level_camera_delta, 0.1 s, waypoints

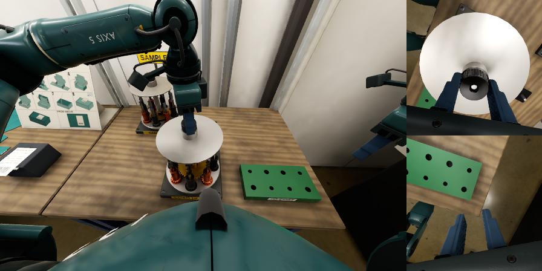R 379 255 194, 0 100 1, 88 0 47, 26. L -38 235 269, 1 100 0, -24 0 97, 39. Base. Camera 483, 0 72 69, 100 0 0

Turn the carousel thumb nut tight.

R499501500500500500500 L500500500500501500490 B501500500
